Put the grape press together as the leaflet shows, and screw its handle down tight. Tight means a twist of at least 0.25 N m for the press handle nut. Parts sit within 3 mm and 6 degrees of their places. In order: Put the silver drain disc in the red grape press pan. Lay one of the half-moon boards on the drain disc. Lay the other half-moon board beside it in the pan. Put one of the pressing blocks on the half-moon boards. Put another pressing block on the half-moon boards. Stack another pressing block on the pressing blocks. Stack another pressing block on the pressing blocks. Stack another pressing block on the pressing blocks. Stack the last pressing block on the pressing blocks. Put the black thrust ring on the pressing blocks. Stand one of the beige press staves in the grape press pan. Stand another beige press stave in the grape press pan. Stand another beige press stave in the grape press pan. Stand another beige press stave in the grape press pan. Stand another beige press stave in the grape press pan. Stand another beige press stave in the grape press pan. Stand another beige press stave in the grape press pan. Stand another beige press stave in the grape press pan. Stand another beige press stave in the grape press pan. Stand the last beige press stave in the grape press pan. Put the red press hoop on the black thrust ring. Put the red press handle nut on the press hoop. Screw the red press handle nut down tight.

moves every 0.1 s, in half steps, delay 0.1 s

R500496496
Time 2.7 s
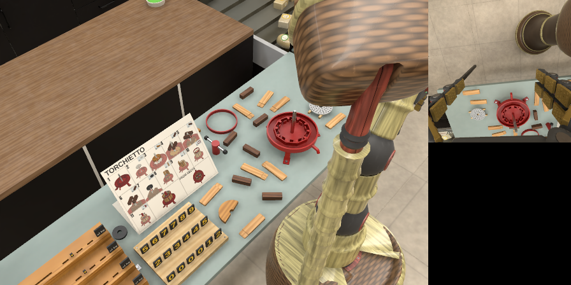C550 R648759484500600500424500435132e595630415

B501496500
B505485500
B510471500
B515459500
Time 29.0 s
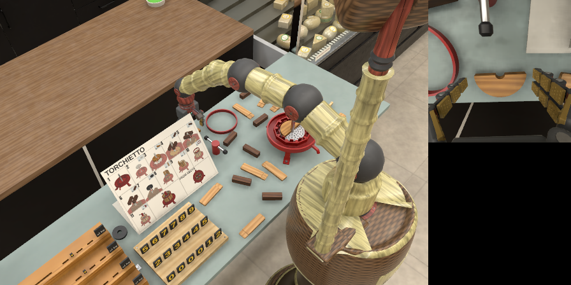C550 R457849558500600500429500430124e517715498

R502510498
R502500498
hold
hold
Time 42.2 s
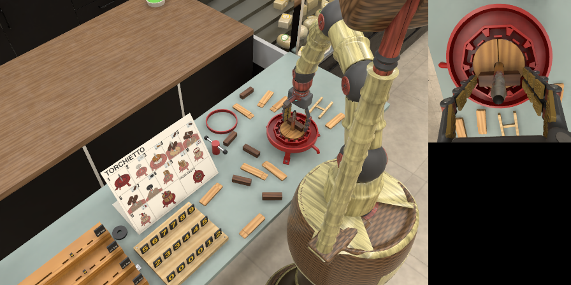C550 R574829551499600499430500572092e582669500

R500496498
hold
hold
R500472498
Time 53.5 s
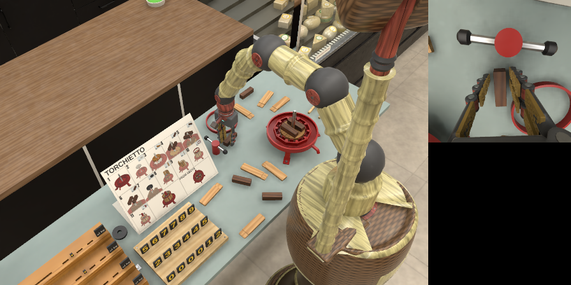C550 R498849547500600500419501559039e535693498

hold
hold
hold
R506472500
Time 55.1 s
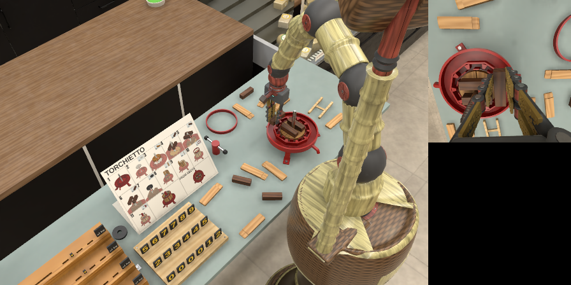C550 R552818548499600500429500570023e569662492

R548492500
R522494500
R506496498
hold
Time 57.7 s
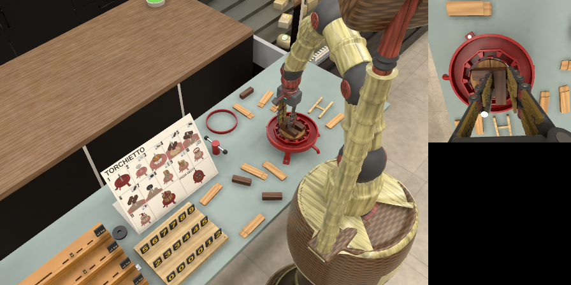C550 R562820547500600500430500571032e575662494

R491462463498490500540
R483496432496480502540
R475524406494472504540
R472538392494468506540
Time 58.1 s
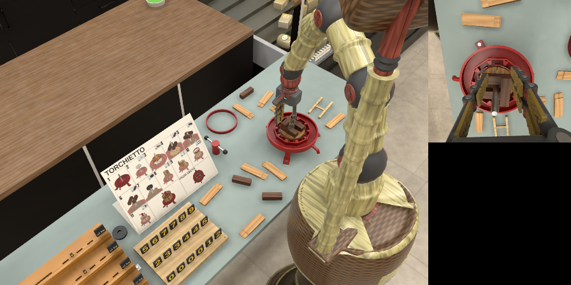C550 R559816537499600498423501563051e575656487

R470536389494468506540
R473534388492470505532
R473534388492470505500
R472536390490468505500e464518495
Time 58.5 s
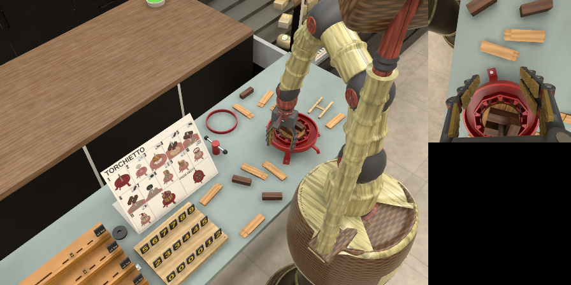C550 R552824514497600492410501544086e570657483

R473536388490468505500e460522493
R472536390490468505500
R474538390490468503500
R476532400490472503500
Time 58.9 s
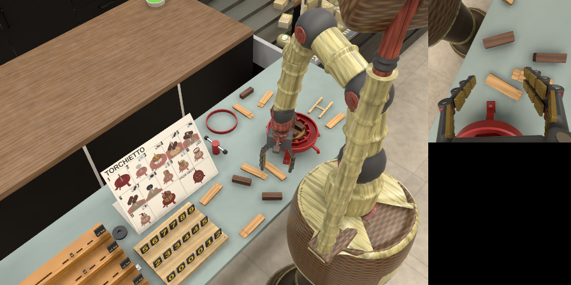C550 R546832490498599485402501521096e562661480

R479526414492476503500
R485518439494482504500
R491510459496488502500
R495504482
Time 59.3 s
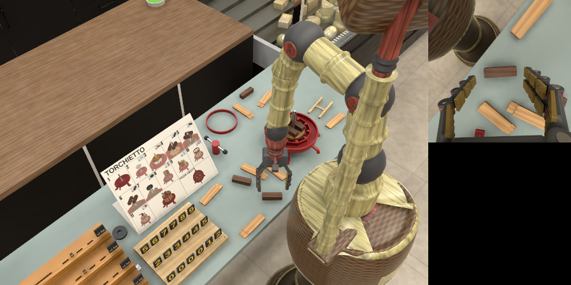C550 R542838474500598480400501505096e554667474

R500500496498498502500
hold
R502496500
R502500500
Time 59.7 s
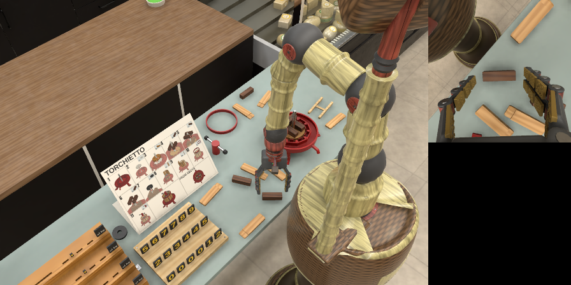C550 R542838473500598479400500503096e553668473

R504514504
R503530508
R503538508
R504536502500500502473
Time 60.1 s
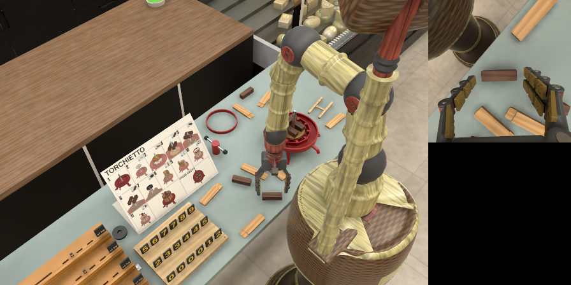C550 R542843474500598479400500503096e552671475

R504530498
R504522494
R502510494
hold
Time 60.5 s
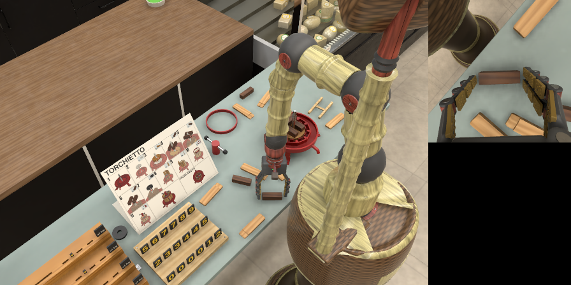C550 R542849473499598479400500503090e552678476

hold
hold
hold
hold
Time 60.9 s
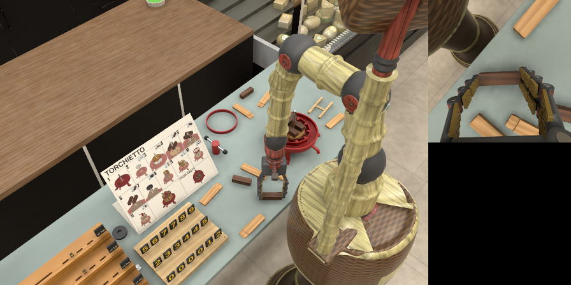C550 R542849473499598479400500503079e552678476

R504498500
R504498502
hold
hold
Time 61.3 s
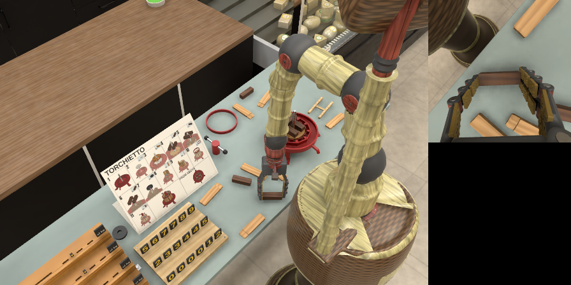C550 R542849474499598479400500503079e552678476

hold
R506476504500498500500
R511454515500496500500
R527444546500486500500
R544448578500476500500
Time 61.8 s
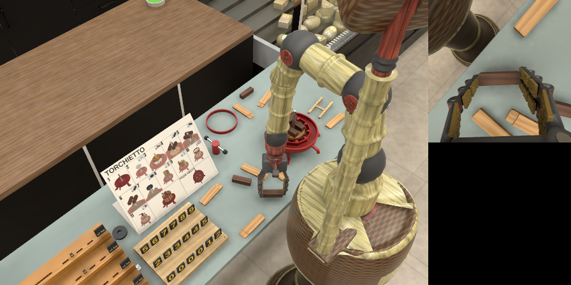C550 R543843476499598479400499500079e555671478

R551448598500472498500
R554446601500472498500
R552442600502470498500
R553440598504468496500
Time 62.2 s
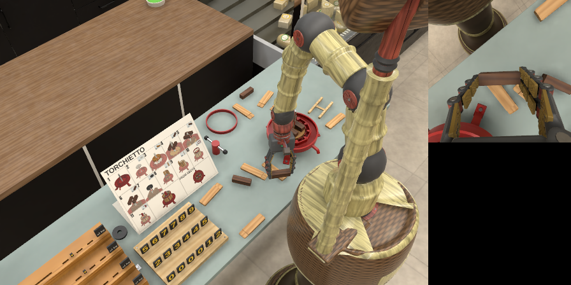C550 R552834494502598479401498483079e563665483

R551442598504466496500
R550446602502466498500
R550458606500464498500
R550468608500462498500
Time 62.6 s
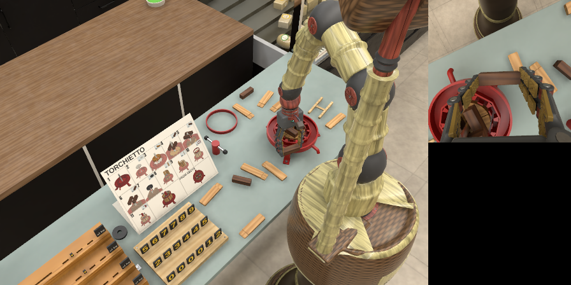C550 R563822515507598481408499460079e572659486

R544478602500462496500
R537486591502466496500
R527494566502474498500
R517496541502482498500
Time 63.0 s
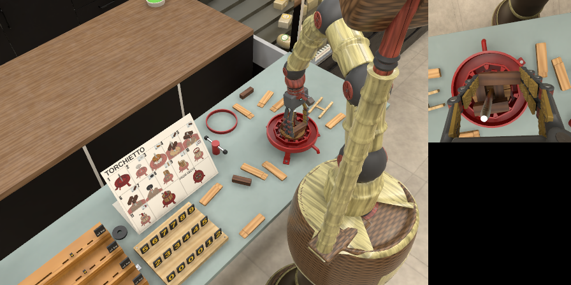C550 R572818537512598483422499437079e577661493

R508496521502490498500
hold
hold
hold
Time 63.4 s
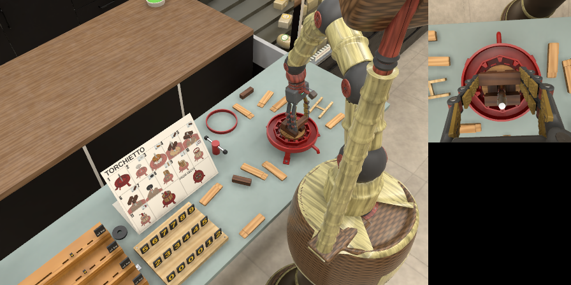C550 R575818543514598485428500431079e578663495

hold
hold
hold
R498496496
hold
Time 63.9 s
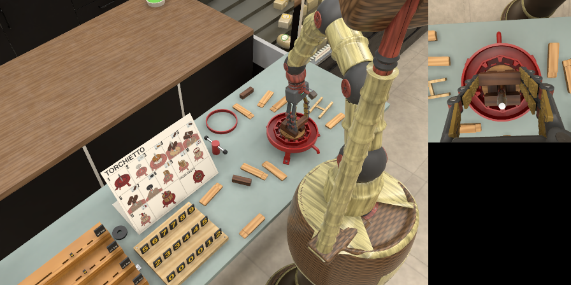C550 R575818543514598485428500431079e578663495

hold
hold
R494510502500498500500
R488524505
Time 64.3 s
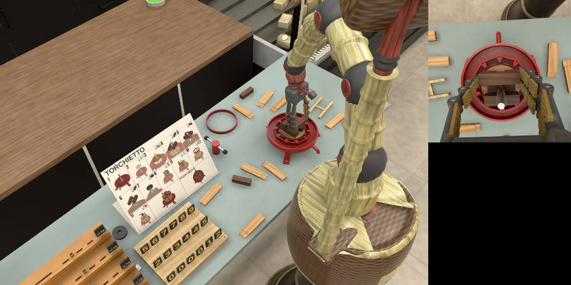C550 R574818543514598485428500431079e577663495

R488526503500498500500
R494518500500498500513
R498508498
hold
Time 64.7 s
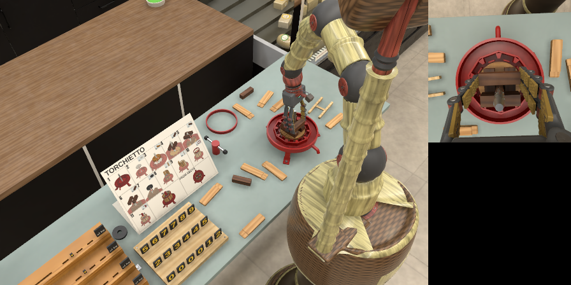C550 R573823544515598484429500430079e576667498

hold
R500498496
hold
hold
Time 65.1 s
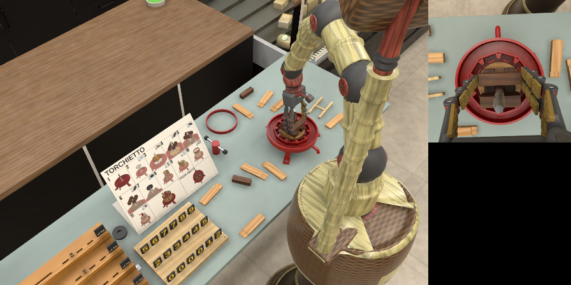C550 R573824544515598485429500430090e576667499

hold
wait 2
R496472500
R494448502500500500460
R493440487500498500460
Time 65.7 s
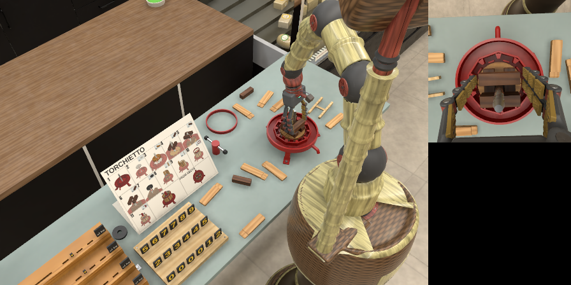C550 R572822544515598484429500430092e576666498

R493452461500496500460
R482474426502494502500
R466494399504490504500
R444516395504486506500
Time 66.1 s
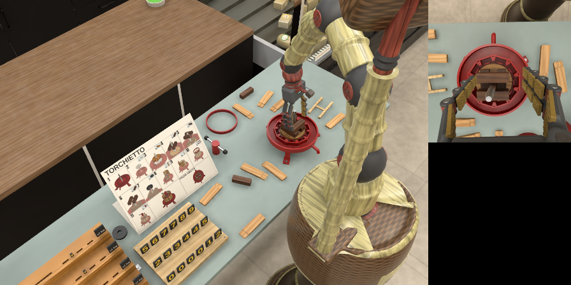C550 R570813537514598486431500428092e575657489

R427526406504482506500
R416540419503480508460
R411546429503478508460
R411550431503474508500
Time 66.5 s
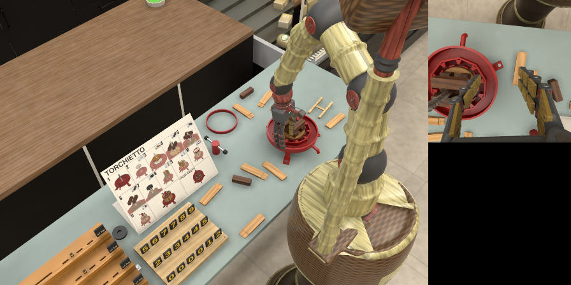C550 R553820515512599492442500418067e563657479

R411550431503474510500
R411550431503474512500
R409546433503474512500
R412538441503478512500
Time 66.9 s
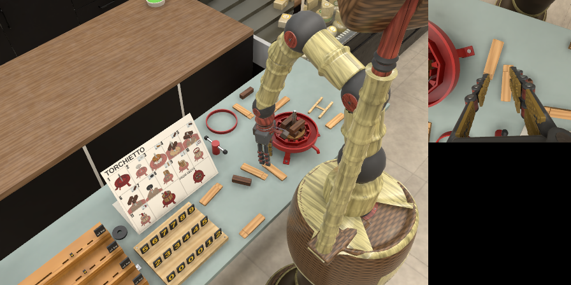C550 R536829502508600497457500410040e553662476

R422532450503482512500
R441522463501486510500
R462514477501492508500
R483504491
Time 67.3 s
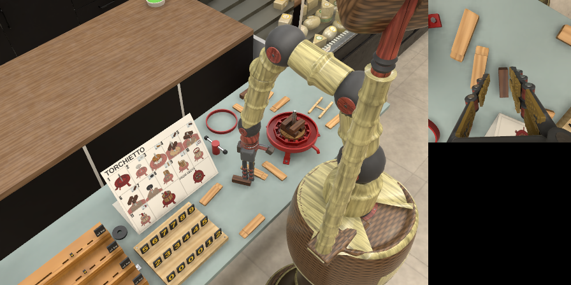C550 R520837491502600500470501405040e541667470

hold
hold
R502498500
hold
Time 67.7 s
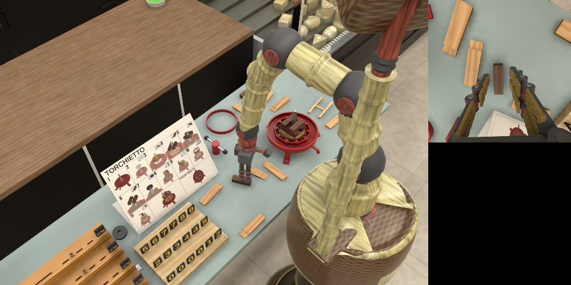C550 R517837490500600501471501404040e540668470

hold
hold
R504498502
hold
hold
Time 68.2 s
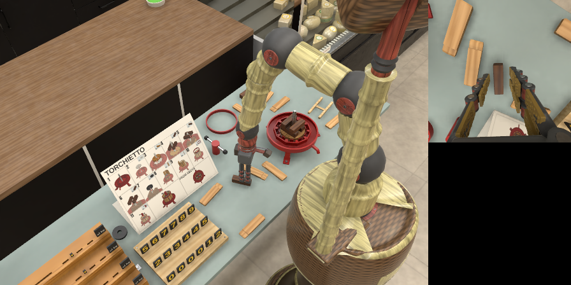C550 R517838490500600500471500404040e540668470

hold
R504514500
R506532502498502500500
R506540504
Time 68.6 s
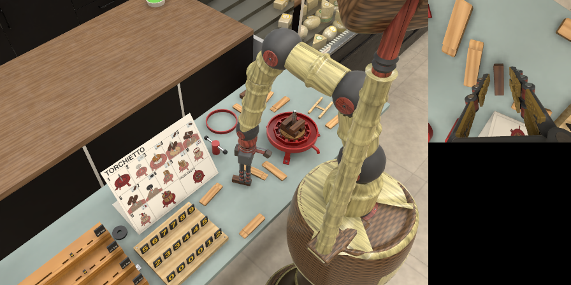C550 R517840490500600500471500404040e539669471

R504534504500502500473
R504528500
R504522496
R502510498
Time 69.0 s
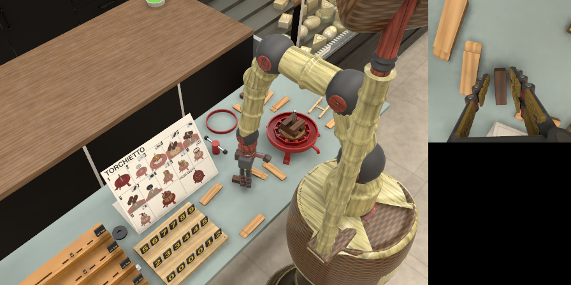C550 R518848491501600499469500405040e536676474

hold
hold
hold
R506476502
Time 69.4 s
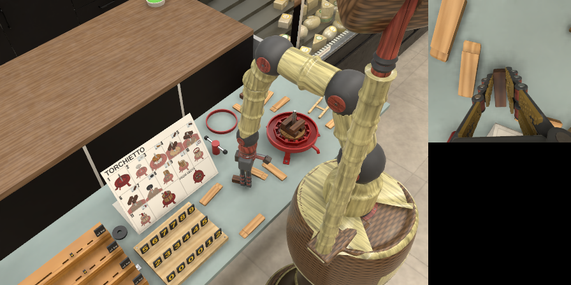C550 R518849491500600500469500405023e536678475

R511454509500504500500
R536442533500512498500
R562444553498518496500
R577446568498520498500
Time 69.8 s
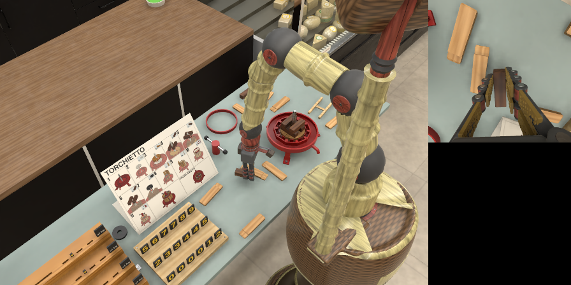C550 R522840495501600500464500407023e541671474

R581446572500522498500
R581444570500524498500
R579442568502524500500
R579442570502522500500
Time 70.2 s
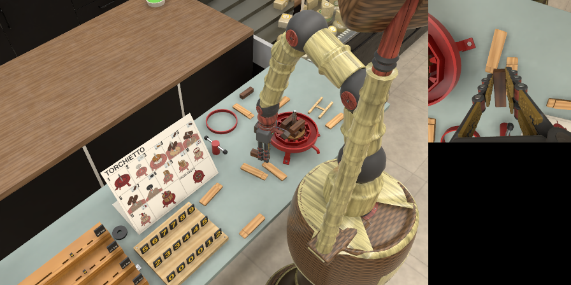C550 R539829510501600499449499414023e556662479

R581444568502522500500
R581448572502522498500
R579452572500520498500
R571458568500516498500
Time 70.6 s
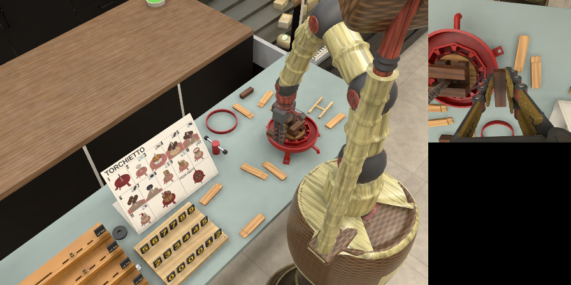C550 R558817527499600499435499424023e574654482

R562464557500514498500
R547474542502510498500
R530482526502506498500
R513490511
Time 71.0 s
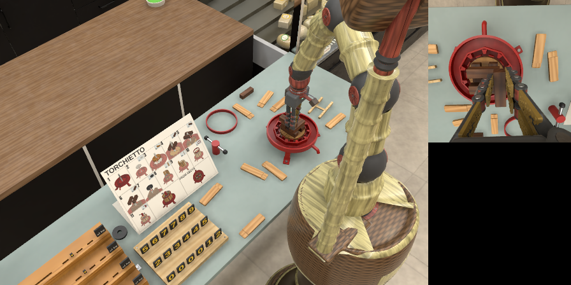C550 R567812536499600499430499429023e579653483

R504494504
hold
hold
hold
hold
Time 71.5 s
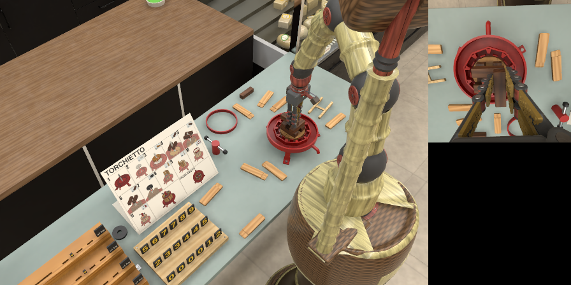C550 R568811538500600500429500429023e580653483

R500496494
R498496494
hold
hold
R500496498
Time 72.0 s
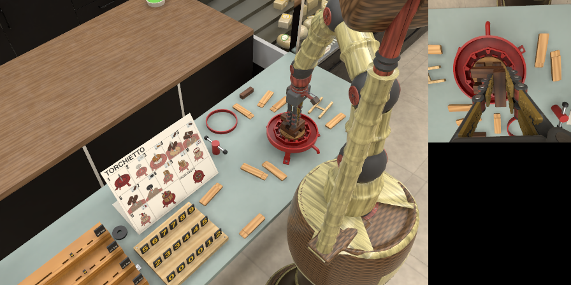C550 R568811537500600500429500429023e580653483

hold
R504504500
R508516505500502500500
R508524507
R504522504
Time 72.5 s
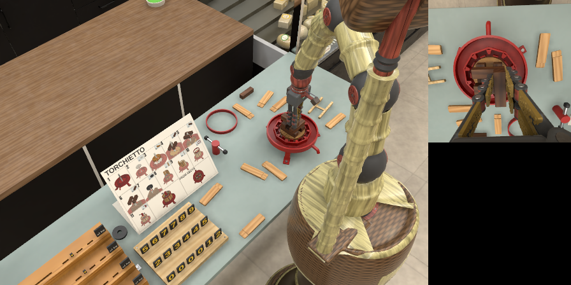C550 R569813538500600500429500430023e580654485

R502514500500500500510
R500504496500500500509
R500498494
hold
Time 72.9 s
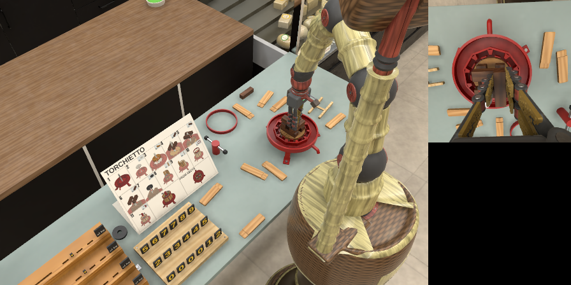C550 R570817539500600499429499430024e580657487

hold
hold
hold
hold
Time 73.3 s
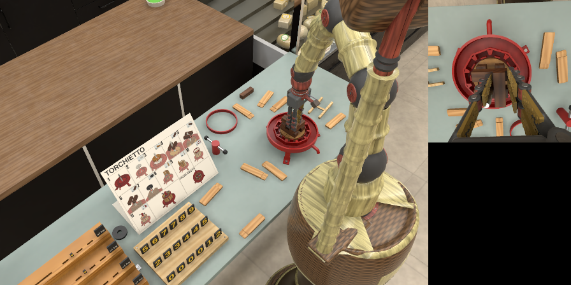C550 R570817539500600499429500430032e580657487

R500470498
R498448500500500500540
R489446515502500500540
R475466536504500502540
